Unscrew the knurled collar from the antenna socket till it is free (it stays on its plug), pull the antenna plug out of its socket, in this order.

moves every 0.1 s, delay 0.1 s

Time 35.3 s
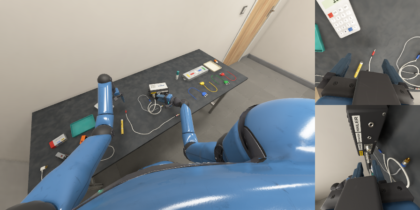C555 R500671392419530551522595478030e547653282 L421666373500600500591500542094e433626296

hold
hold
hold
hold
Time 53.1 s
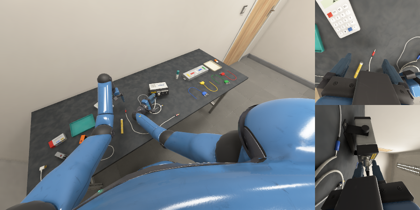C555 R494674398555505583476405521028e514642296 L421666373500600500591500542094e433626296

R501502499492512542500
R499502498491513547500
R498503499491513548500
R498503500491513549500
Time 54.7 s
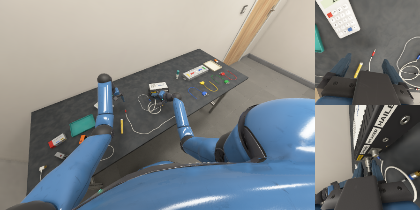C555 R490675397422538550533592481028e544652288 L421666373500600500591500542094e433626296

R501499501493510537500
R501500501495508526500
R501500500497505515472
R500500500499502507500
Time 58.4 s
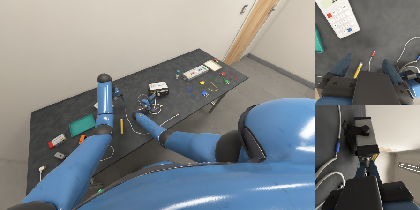C555 R494674397555504583474406521017e513642295 L421666373500600500591500542094e433626296

hold
hold
R500498497500500500511
hold
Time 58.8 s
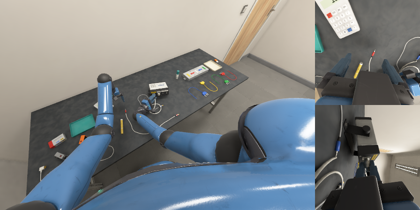C555 R494674398554502584472406521017e514642295 L421666373500600500591500542094e433626296

hold
hold
hold
hold
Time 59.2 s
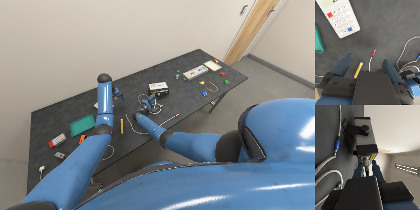C555 R494673398554502584472406520028e514643296 L421666373500600500591500542094e433626297

R500502500500501501500
R501502500499502507500
R501501500497504516500
R501501499494508530500
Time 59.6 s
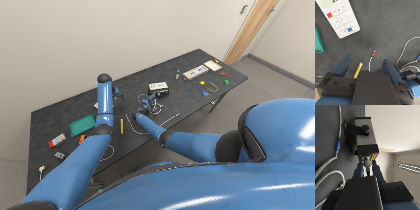C555 R494674397556507583480405522028e514642295 L421666373500600500591500542094e433626296

R501502499492512542500
R500503499491513547500
R498503500491513548500
R498503500491513548500
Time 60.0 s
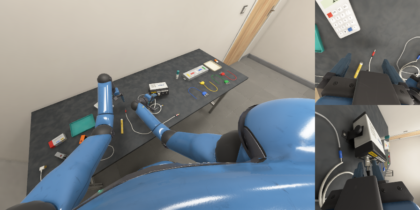C555 R494675397550552570544416531028e516643296 L421666373500600500591500542094e433626296

R498502499491513548500
R497502499491513549500
R497501500490512549500
R497501500491512548500
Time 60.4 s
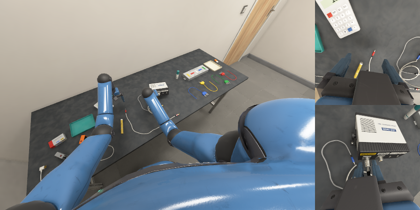C555 R493676397510584554594474523028e524645298 L421666373500600500591500542094e433626296

R497501499491513548500
R496500500491513549500
R497499500491513549500
R498499500491512548500
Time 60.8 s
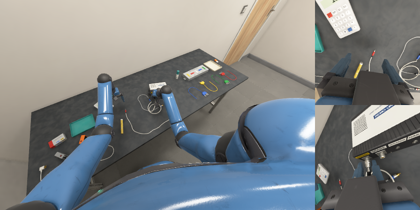C555 R491676397451574546583556500028e539649294 L421666373500600500591500542094e433626296

R498499500491512548500
R498499500491512547500
R499499501492512544500
R499499501492512541500
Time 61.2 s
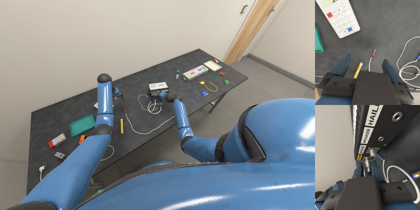C555 R490674397420532551525595479028e544652288 L421666373500600500591500542094e433626296

R500499500493510536500
R502500500495507526500
R501500501497505516472
R500500500
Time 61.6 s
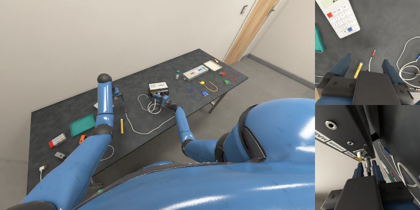C555 R490674398419503559482594471028e544652286 L421666373500600500591500542094e433626296

R500501499500501502500
R500500500
hold
hold
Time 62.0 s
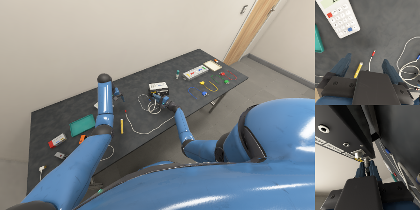C555 R490674398420502560480594471017e544652286 L421666373500600500591500542094e433626296

R500499500500499499500
R500499500501498495500
R499500500503497489500
R499500499505494478500
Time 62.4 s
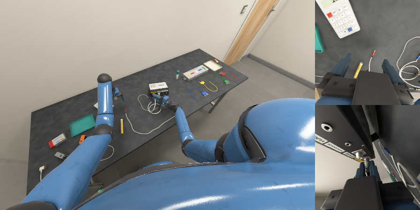C555 R490674398419506558487595472017e545652286 L421666373500600500591500542094e433626296

R499501499506491468500
R499502498508489462500
R500502498509488458500
R500502498509487455500
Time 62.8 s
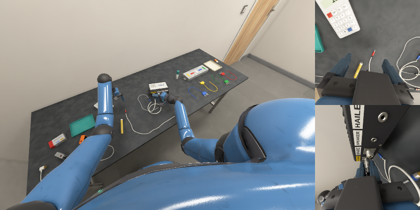C555 R490675397424543549540590483017e544651288 L421666373500600500591500542094e433626296

R501502498509487454500
R502502498509487454500
R502501499509486453500
R502501499509486452500
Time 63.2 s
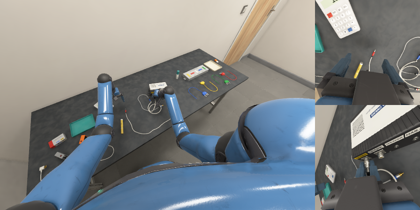C555 R492676397462580546591541505017e538649295 L421666373500600500591500542094e433626296

R503500499509486452500
R503499498508487453500
R503499498508487453500
R503498498508487452500
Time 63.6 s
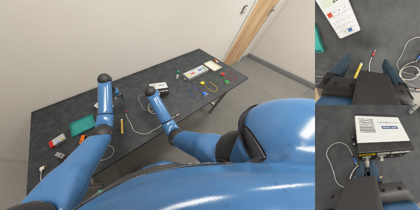C555 R493676397521580557587459526017e524645298 L421666373500600500591500542094e433626296

R503497498508487452500
R502497498508487452500
R502496498508487451500
R502496498508487452500
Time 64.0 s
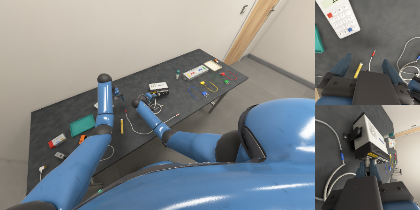C555 R494675397552547571538412530017e517643296 L421666373500600500591500542094e433626296

R501496498508488454500
R500496497506491465500
R500497497503495479500
R500498497501498490500
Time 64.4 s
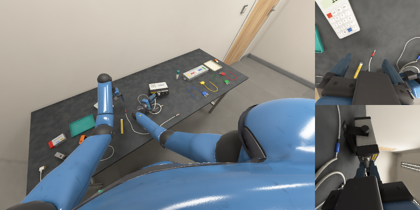C555 R494674397555506583477405521017e514642295 L421666373500600500591500542094e433626296

hold
hold
R500498497501500499511
hold
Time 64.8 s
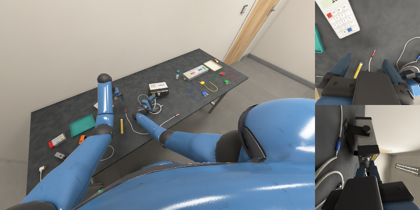C555 R494674397554502584472406520017e514642295 L421666373500600500591500542094e433626296

R500498497500500500500
hold
R501502498500500501500
R501502500499502507500
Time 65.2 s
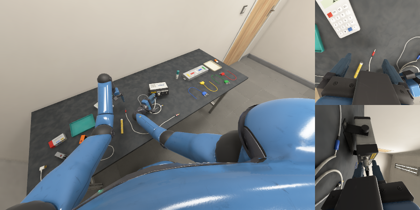C555 R494674397554502584472406520028e514643296 L421666373500600500591500542094e433626297

R501502501497505515500
R501502500494508529500
R501503499492511542500
R499503498491513548500
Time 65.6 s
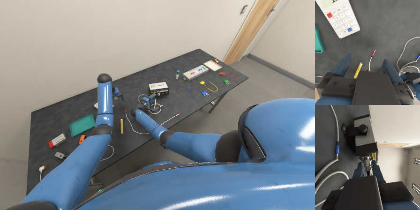C555 R494675397556533576516406528028e515643295 L421666373500600500591500542094e433626296

R498502499491513549500
R498502500491513548500
R498503500490513548500
R497503499490513548500
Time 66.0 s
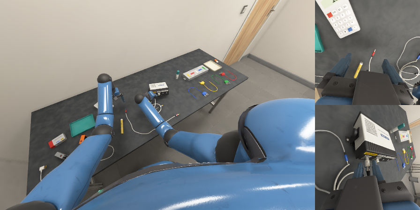C555 R493676397528576559581448528028e522644298 L421666373500600500591500542094e433626296

R497501499491513548500
R497500500491513549500
R497500500491512549500
R497500500491512548500
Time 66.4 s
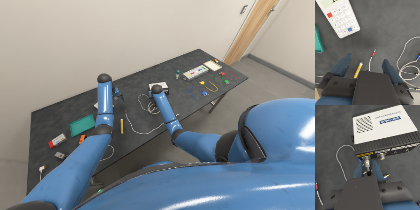C555 R492676397476585547597521512028e533647297 L421666373500600500591500542094e433626296

R497500500491513548500
R497499500491513549500
R498499500491513548500
R499499500491512546500
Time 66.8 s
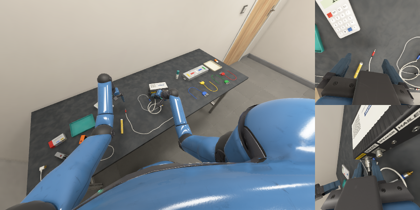C555 R490675397435560546564576491028e541650293 L421666373500600500591500542094e433626296

R499499500492512544500
R500499501493511541500
R501500501493510537500
R501501501495508527500
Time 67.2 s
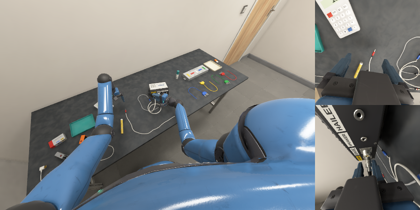C555 R490674398418512556496596473028e545652287 L421666373500600500591500542094e433626296

R500501500497505516472
R500500500
hold
hold
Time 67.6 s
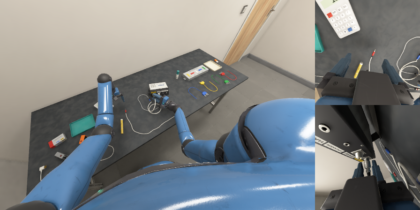C555 R490674398419502559481594471020e544652286 L421666373500600500591500542094e433626296

hold
R500499500500500501500
R500499500500500500500
R500499499501499495500
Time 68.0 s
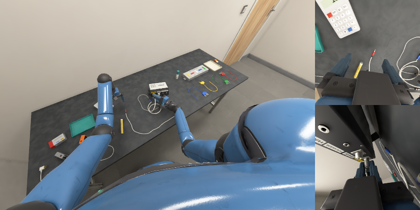C555 R490674398419502559481594471017e544652286 L421666373500600500591500542094e433626296

R500499499502497489500
R499500498505494478500
R499501498507491468500
R500501498508489462500
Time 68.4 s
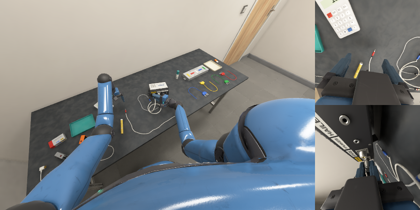C555 R490675397419521554508596475017e545652286 L421666373500600500591500542094e433626296

R500502498508488458500
R501502498509487455500
R501502498509487454500
R502501498509487454500
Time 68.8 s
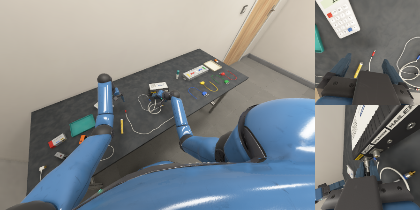C555 R491676397440565546571570493017e542650292 L421666373500600500591500542094e433626296

R502501498509486453500
R502500498509486453500
R503500498508486453500
R503499498508486453500
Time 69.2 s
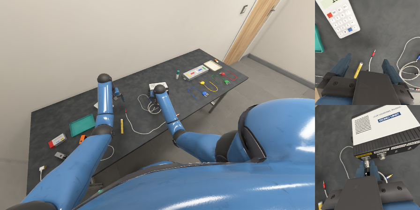C555 R493676397495586550598495519017e529646298 L421666373500600500591500542094e433626296

R503498498508487452500
R503498498508487452500
R502497498508486452500
R502497498508487452500
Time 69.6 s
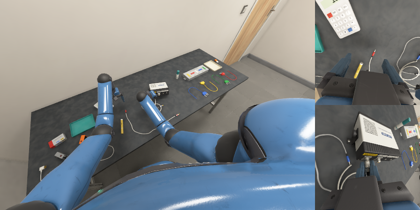C555 R494676397537568563570435530017e521644297 L421666373500600500591500542094e433626296

R502496498508487452500
R502496498508487452500
R501496497508488454500
R500496497506491466500
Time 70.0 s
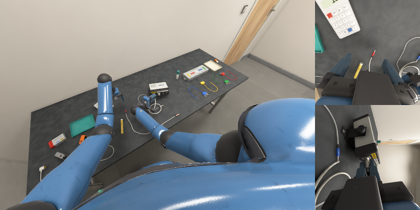C555 R494675397557515581492403524017e514643295 L421666373500600500591500542094e433626296

R499497497503494479500
R500498497501497489500
hold
hold
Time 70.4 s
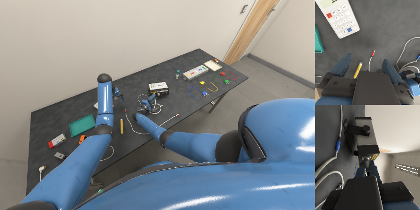C555 R494674397554502584472406521017e514642295 L421666373500600500591500542094e433626296

R500498497501500500511
hold
hold
hold
hold
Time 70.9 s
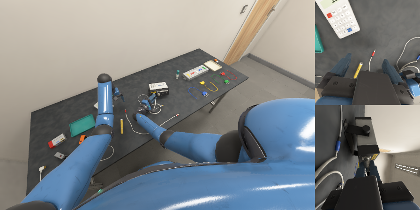C555 R494673397554502584472406520028e514643295 L421666373500600500591500542094e433626296

hold
R501502500499501501500
R501502500498502507500
R500501500497504515500
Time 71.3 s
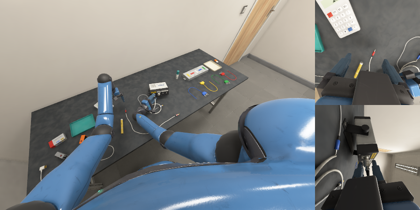C555 R494674397555503583474406521028e514643295 L421666373500600500591500542094e433626296

R501502499494508529500
R501502499492512542500
R500503499491513548500
R498503500491513549500
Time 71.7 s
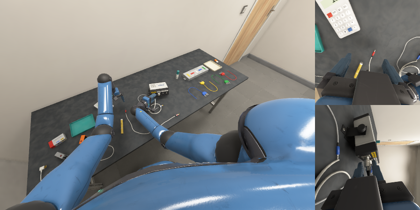C555 R494675397555539574526408529028e516643296 L421666373500600500591500542094e433626297

R498503500491513548500
R498502499491513548500
R497502499491513548500
R497501499491512548500
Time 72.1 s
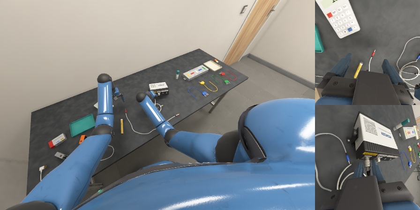C555 R493676397528576559581448528028e522645297 L421666373500600500591500542094e433626296

R497501500491512549500
R497501500490513549500
R497500500490513549500
R497499500491513548500
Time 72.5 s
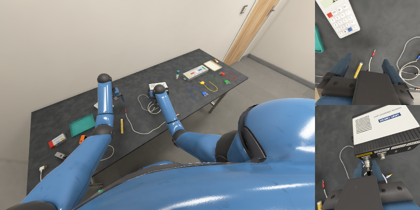C555 R491676397469583546595531509028e536648296 L421666373500600500591500542094e433626296

R497499500491513548500
R497499500491512548500
R498499500492512547500
R499499500492512544500
